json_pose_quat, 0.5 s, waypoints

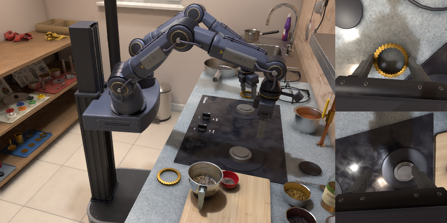R 600 -375 117, 0 0 -100, -33 -94 0, 89. L 636 116 21, 18 10 -98, 48 -87 0, 76. Base. Camera 345 -1238 652, -8 87 -49, 99 10 1
{"right": {"position": [0.600, -0.375, 0.117], "rotation": [0.002, -0.986, 0.167, -0.001], "gripper": 0.089}, "left": {"position": [0.636, 0.116, 0.021], "rotation": [0.026, -0.963, -0.249, -0.100], "gripper": 0.076}, "base": [0.000, 0.000, 0.000]}

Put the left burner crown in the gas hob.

{"left": {"position": [0.621, 0.046, 0.069], "rotation": [0.017, -0.979, -0.178, -0.102], "gripper": 0.060}}
